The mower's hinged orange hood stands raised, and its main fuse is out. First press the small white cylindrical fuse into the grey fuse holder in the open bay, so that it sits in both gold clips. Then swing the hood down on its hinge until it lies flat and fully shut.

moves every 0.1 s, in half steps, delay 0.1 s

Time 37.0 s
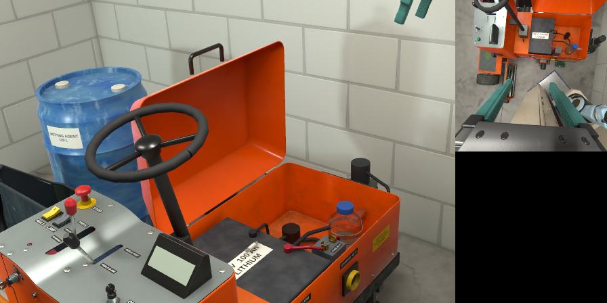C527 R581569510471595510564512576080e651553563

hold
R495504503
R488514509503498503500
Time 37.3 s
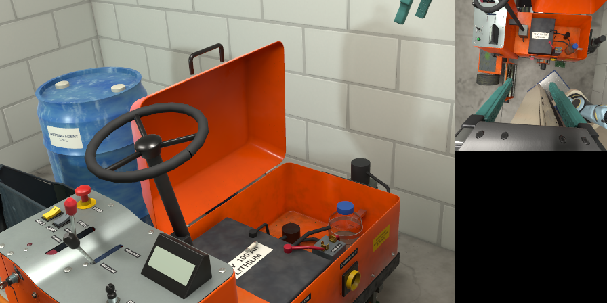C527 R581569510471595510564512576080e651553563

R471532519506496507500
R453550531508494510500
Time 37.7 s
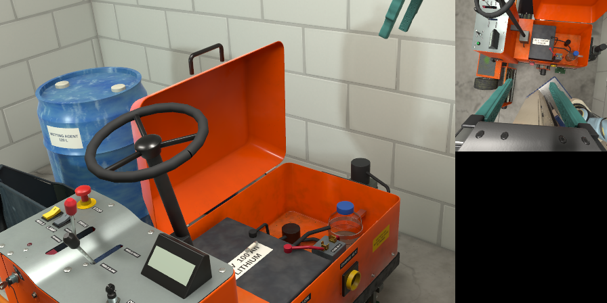C527 R573578515465593514561512578080e649555568

R432576535512490516500
R432576535512490516500e498510527
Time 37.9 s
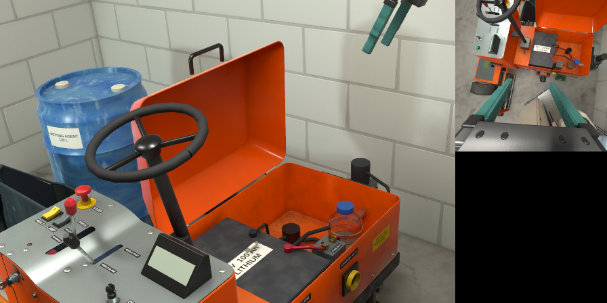C527 R565586519459590516557511581080e648556572

R434576537512488516500
R437576540514488515500
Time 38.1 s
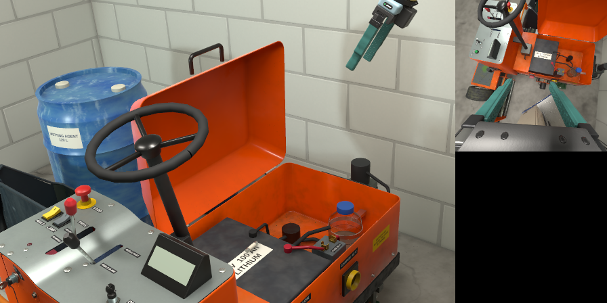C527 R558595523454587519554511584080e648557575

R438576544512488516500
R440574544511486514500
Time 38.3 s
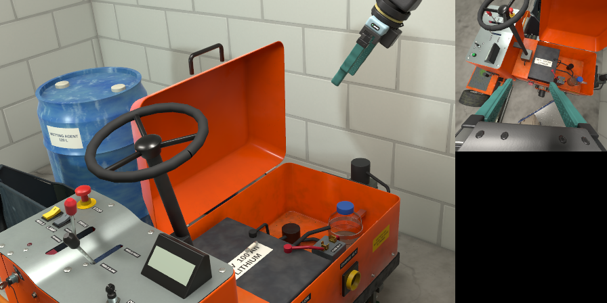C527 R551603527448583521549509587080e647558577

R443574547511484512500
R446576551509484512500
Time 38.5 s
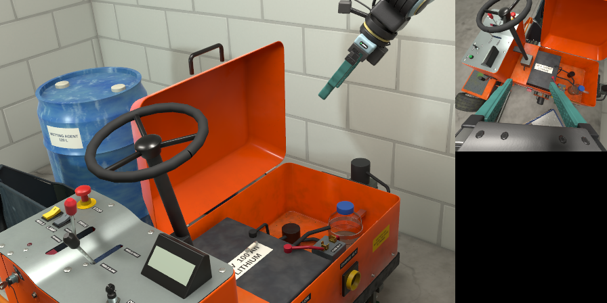C527 R544612532443579521544508589080e646560580

R450574554509484512500
R453576557508482510500
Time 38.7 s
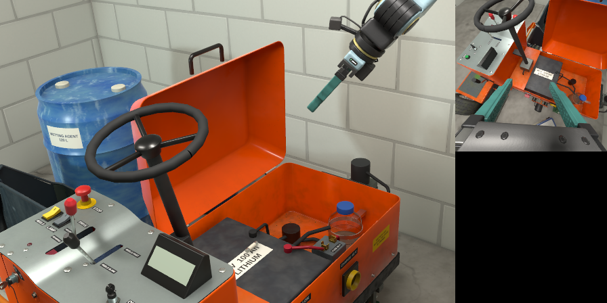C527 R538620538438576520538507592080e645561584

R456576559508480508500
R458574560508478508500
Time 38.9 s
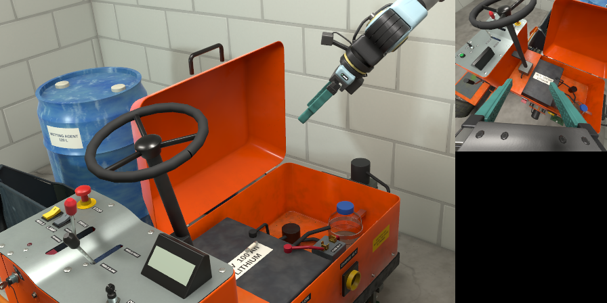C527 R533628544434573518532505595080e644563587

R462576560508478507500
R464576561508478507500e482542559
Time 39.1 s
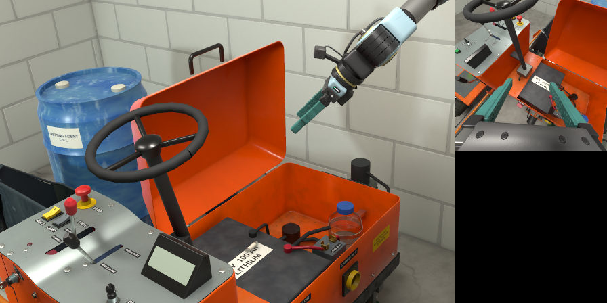C527 R528637551431571515523503597080e642566592

R466576561508476507500e480552566
R469578562510476506500e482558567
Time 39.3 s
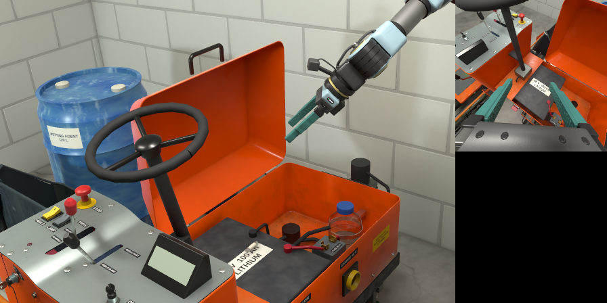C527 R524645558428569511515500599080e640571598

R471578562509476504500e484562565
R472580559509476504500e485568563
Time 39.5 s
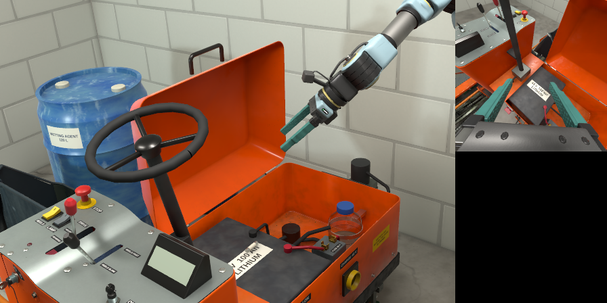C527 R521654564426567506506497600080e638577606

R472582559511476506500e485572561
R474584559511478504500e486576558
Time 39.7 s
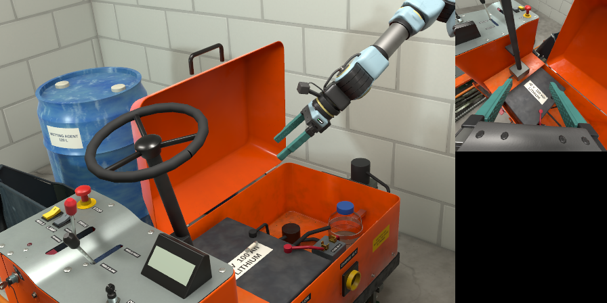C527 R518663571425566502497493600080e636584613

R479584556511478504500
R481588553511478504500
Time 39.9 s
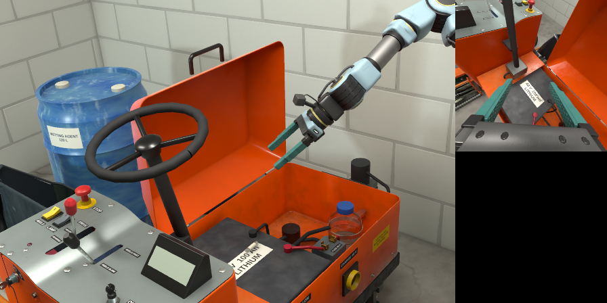C527 R515670576424565499490490599080e634593619

R483590551511478504500
R486590546511476502500e490572537
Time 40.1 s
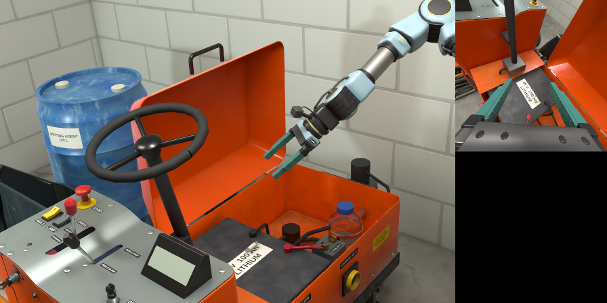C527 R513682583423564494480485597080e633601624

R488592546509476502500e491570533
R489596543507478503500e487568525
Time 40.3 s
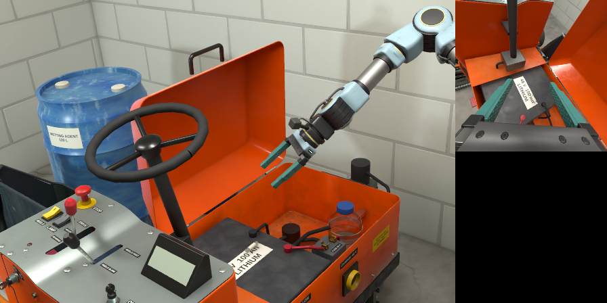C527 R511690587423563491474482595080e632608628

R491596541504478501500e483564518
R491594541502476502500
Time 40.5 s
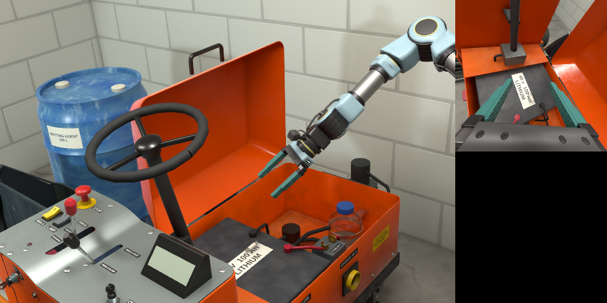C527 R510703593424563485464479591080e630616631

R489592543500476502500
R489592543498478502500
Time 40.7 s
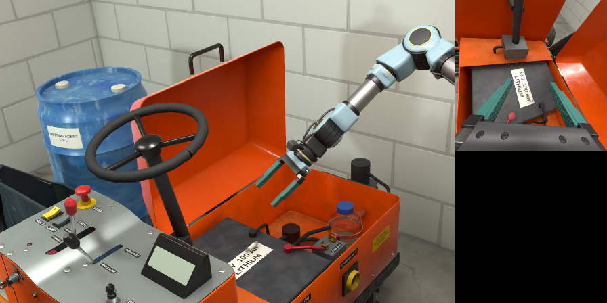C527 R508713597425562478456478587080e628622632

R486590546494478501500
R484590549490476500500
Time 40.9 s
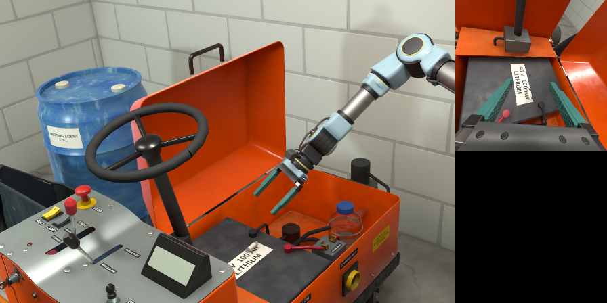C527 R507724602426561471449478583080e625628632

R484584547487476495500
R485580542485476487500e405554449
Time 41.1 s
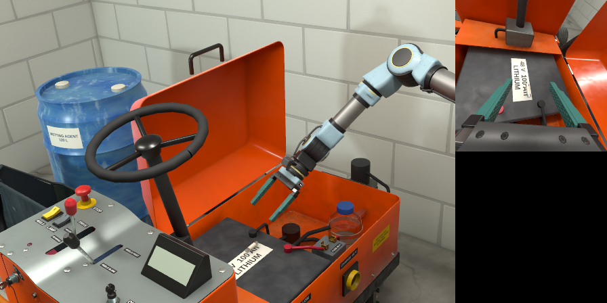C527 R505731606429560464443481580080e618634631

R486562532488476482500e403554439
R490544519492482481500e422550445
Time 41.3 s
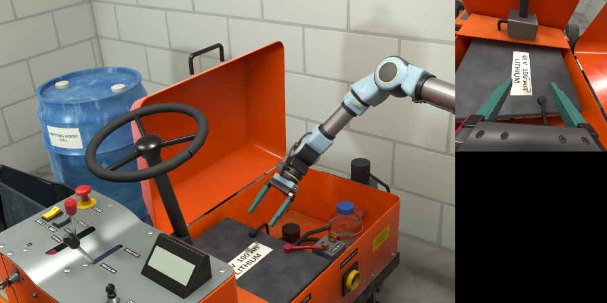C527 R503742612438561452433490574080e608640625

R493526508497488484500e450536460
R497514503499494488500e467518470
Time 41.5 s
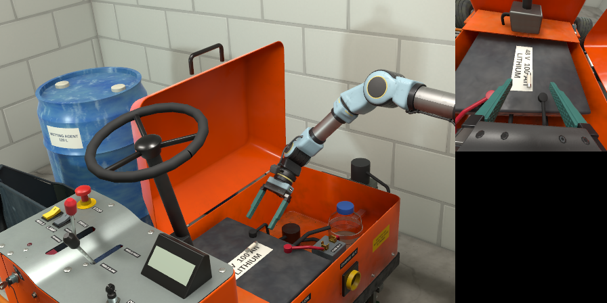C527 R502747614445564446428497570080e600646619

R500508500
R500500500502500498500
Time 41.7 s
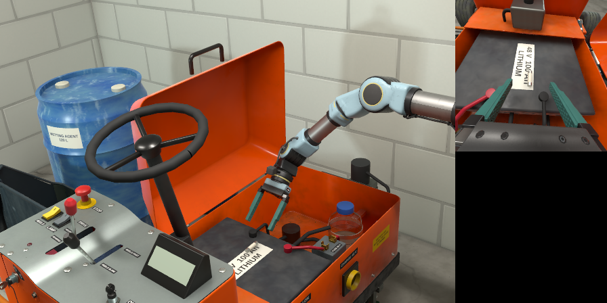C527 R502748614449566445427500568080e596648616

hold
hold
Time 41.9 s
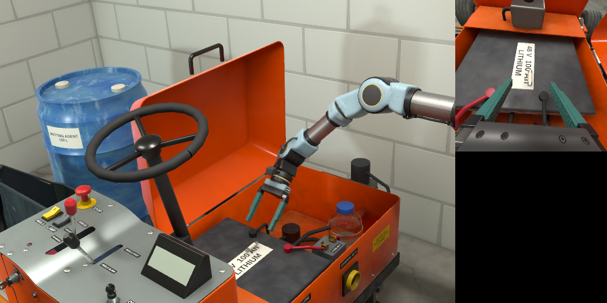C527 R502749614449567445427500568080e595648615

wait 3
R500496500
hold
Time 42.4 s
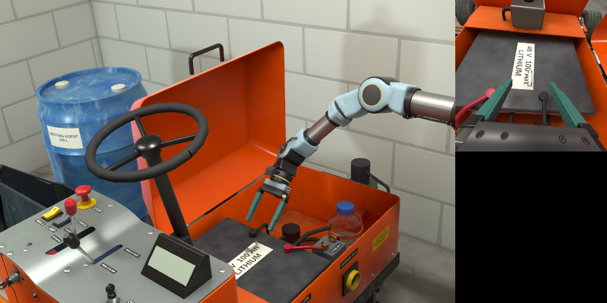C527 R502748614449567446427500568080e595648615

hold
R500498498500498500460
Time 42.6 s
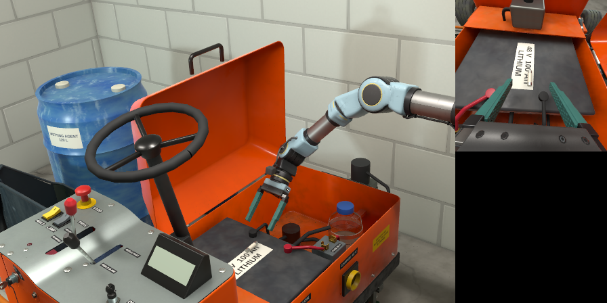C527 R502748614449567446427500568080e595648615

R494504493500498500460
R488514484500498500460
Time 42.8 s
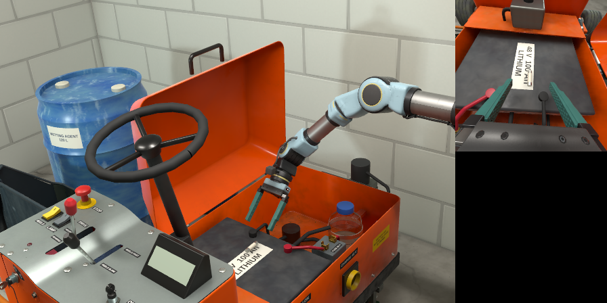C527 R502748614449567445427500568076e595648615

R478528472500496500465
R472538465500494500500
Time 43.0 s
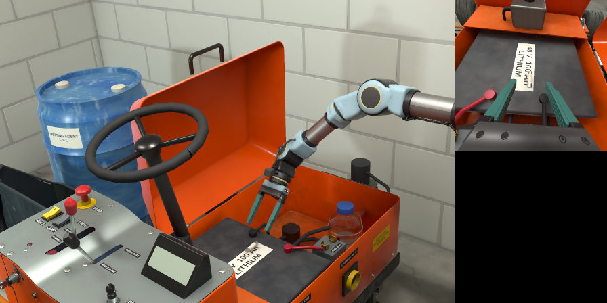C527 R501750612450567445426500567058e594650614

R474540467e470550466
R483536477500498502500
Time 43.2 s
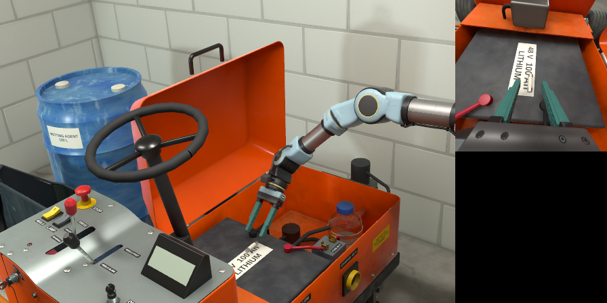C527 R498754608451567444425501566040e591656611

R489528486
R495520495
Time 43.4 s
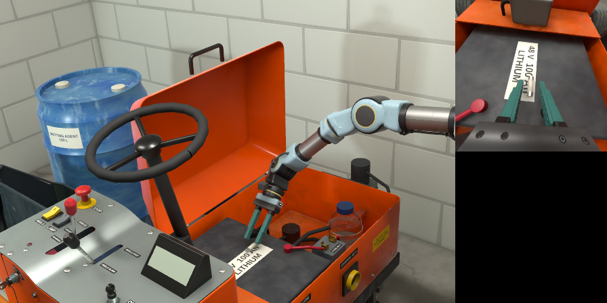C527 R495758606452567443424500565032e588660608

R500508498
hold
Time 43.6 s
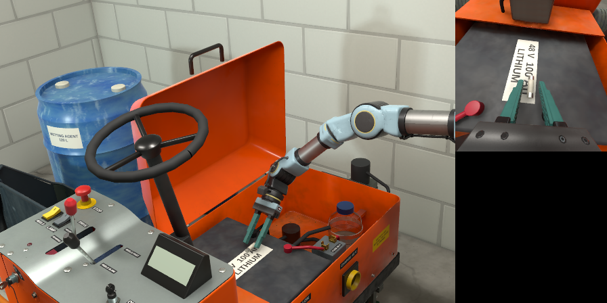C527 R495761605451566443424500565032e588664607

hold
R500498500500500500468
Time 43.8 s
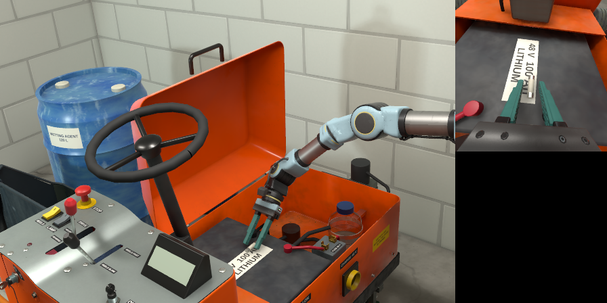C527 R495761605451566443424500565032e588664607

hold
hold
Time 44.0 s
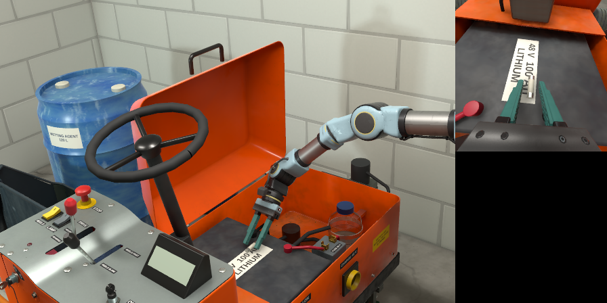C527 R495761605451566443424500565031e588664607

hold
hold
